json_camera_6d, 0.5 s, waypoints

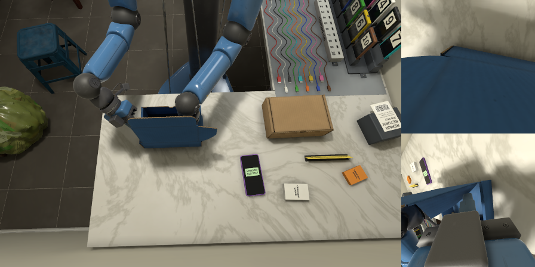R -213 -13 783, 53 57 63, -83 21 51, 0. L -36 13 880, 2 47 88, -100 5 0, 0. Base. Camera 857, -1 -31 -95
{"right": {"position": [-0.213, -0.013, 0.783], "rotation": [-0.156, 0.797, -0.584, -0.833, 0.212, 0.511], "gripper": 0.000}, "left": {"position": [-0.036, 0.013, 0.880], "rotation": [0.046, 0.883, -0.467, -0.999, 0.052, 0.000], "gripper": 0.000}, "base": [0.000, 0.000, 0.000]}

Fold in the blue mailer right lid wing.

{"right": {"position": [-0.180, 0.012, 0.775], "rotation": [-0.171, 0.697, -0.697, -0.898, 0.180, 0.400], "gripper": 0.000}, "left": {"position": [-0.038, 0.018, 0.891], "rotation": [0.052, 0.881, -0.469, -0.999, 0.053, -0.012], "gripper": 0.003}, "base": [0.000, 0.000, 0.000]}
